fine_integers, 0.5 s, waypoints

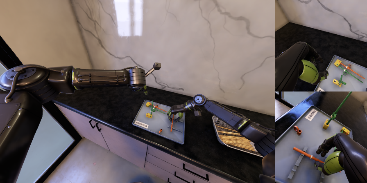R 469 -301 42, -14 8 -99, 49 87 0, 18, tips 15 30 124, 23 63 125, 6 64 125, -10 40 66, -22 39 60. L 534 -92 268, 16 -42 -89, -94 -35 -1, 13, tips 15 -27 124, 15 -66 125, 6 -44 74, -10 -40 66, -21 -39 60. Base. Camera 110 -11 606, 78 -8 -62, -10 -100 0
46947,-30127,4188,-7504,-28856,-662,1841,1478,2977,12430,2326,6284,12536,576,6352,12533,-1004,4029,6584,-2155,3869,5991,53434,-9222,26818,23262,-16128,5520,1277,1500,-2712,12422,1485,-6616,12501,619,-4362,7387,-962,-4007,6580,-2091,-3875,5988,0,0,0

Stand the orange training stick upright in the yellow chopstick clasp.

46838,-30095,2355,-7588,-28864,-615,1838,1432,2953,12439,2323,6279,12537,573,6420,12543,-1007,4030,6500,-2129,3865,5998,53429,-9228,26798,23255,-16136,5514,1265,1486,-2725,12421,1542,-6566,12489,615,-4395,7340,-967,-3997,6577,-2066,-3872,5988,-1,-1,-1
